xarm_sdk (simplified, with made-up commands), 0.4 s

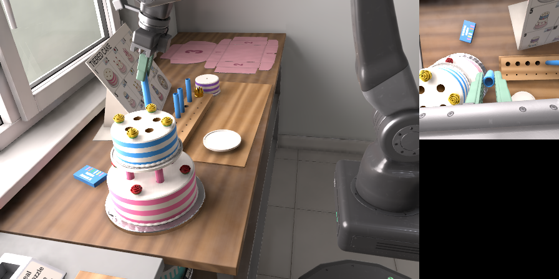R 658 -42 280, 34 0 -94, 1 -100 0, 17. Base. Camera 282 734 612, 23 -81 -53, -97 -24 -6
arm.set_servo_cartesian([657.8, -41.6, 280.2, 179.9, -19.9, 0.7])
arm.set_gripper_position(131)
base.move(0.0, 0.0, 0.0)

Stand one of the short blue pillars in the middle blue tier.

arm.set_servo_cartesian([646.6, 38.7, 344.3, 180.1, -19.9, 0.7])
arm.set_gripper_position(86)
